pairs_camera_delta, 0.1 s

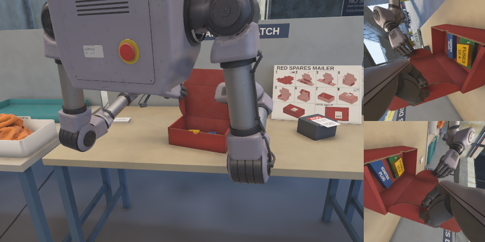R 194 -84 1078, 37 9 92, -91 -15 38, 0, tips 15 40 122, 21 53 125, 5 54 124, -12 58 120, -29 52 109. L -10 -108 1164, 37 9 92, -92 -8 38, 0, tips 15 -41 123, 21 -53 125, 5 -54 125, -11 -55 121, -29 -52 109. Base. Camera 520, -4 -93 -37

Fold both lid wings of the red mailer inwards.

R: position x=-7 y=+17 z=-8 rotation rx=+3.1 ry=+0.4 rz=-1.3 thumb thumb_x=+3 thumb_y=+15 thumb_z=-6 index index_x=-1 index_y=-11 index_z=-5 middle middle_x=+0 middle_y=-3 middle_z=-2 ring ring_x=+0 ring_y=+0 ring_z=+0 little little_x=+0 little_y=+0 little_z=+0 | L: position x=-5 y=+17 z=-9 rotation rx=+3.1 ry=+0.8 rz=-1.1 thumb thumb_x=+2 thumb_y=-17 thumb_z=-7 index index_x=-1 index_y=+12 index_z=-5 middle middle_x=+0 middle_y=+4 middle_z=-2 ring ring_x=+0 ring_y=+0 ring_z=+0 little little_x=+0 little_y=+0 little_z=+0 | base forward=+0 left=+0 turn_left=+0.0
